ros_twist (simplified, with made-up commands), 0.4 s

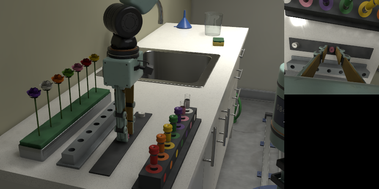R 865 101 33, 0 0 -100, 65 76 0, 39. Base. Camera 1194 1057 562, -35 -86 -38, -93 37 0

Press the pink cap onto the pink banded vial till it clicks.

twist: {linear: {x: 0.000, y: 0.000, z: -0.001}, angular: {x: 0.00, y: 0.01, z: 0.02}}
gripper: {position: 0.008}
cmd_vel: {linear: {x: 0.000, y: 0.000}, angular: {z: 0.000}}
